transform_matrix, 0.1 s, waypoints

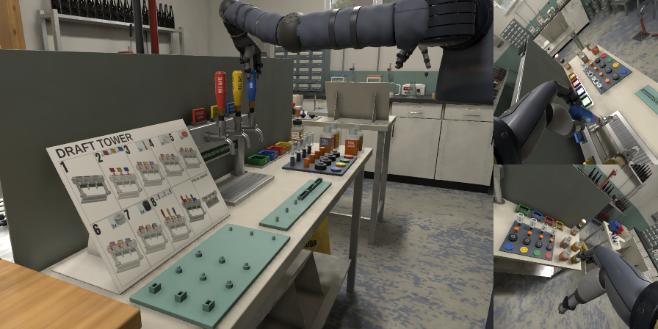R 419 -380 1226, 0 0 -100, 100 0 0, 96, tips 15 -12 123, 21 106 124, 4 106 125, -13 107 122, -28 104 102. L 699 190 1197, -2 1 -100, -33 94 1, 28, tips 17 -23 125, 25 -65 125, 7 -67 125, -9 -42 56, -22 -42 51. Base. Camera -281 1060 1233, 73 -63 -26, -65 -76 0
right matrix: 0.000 1.000 0.000 0.419 1.000 0.000 0.000 -0.380 0.000 0.000 -1.000 1.226; gripper: 0.096; thumb: 0.015 -0.012 0.123; index: 0.021 0.106 0.124; middle: 0.004 0.106 0.125; ring: -0.013 0.107 0.122; little: -0.028 0.104 0.102
left matrix: -0.944 -0.328 -0.016 0.699 -0.328 0.945 0.007 0.190 0.013 0.012 -1.000 1.197; gripper: 0.028; thumb: 0.017 -0.023 0.125; index: 0.025 -0.065 0.125; middle: 0.007 -0.067 0.125; ring: -0.009 -0.042 0.056; little: -0.022 -0.042 0.051
base: 0.000 0.000 0.000

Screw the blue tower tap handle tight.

right matrix: 0.000 1.000 -0.001 0.420 1.000 0.000 0.000 -0.379 0.000 -0.001 -1.000 1.226
left matrix: -0.852 -0.523 -0.024 0.699 -0.524 0.852 -0.001 0.190 0.021 0.012 -1.000 1.197; gripper: 0.035; thumb: 0.016 -0.020 0.125; index: 0.024 -0.071 0.125; middle: 0.007 -0.071 0.125; ring: -0.010 -0.041 0.057; little: -0.021 -0.041 0.051
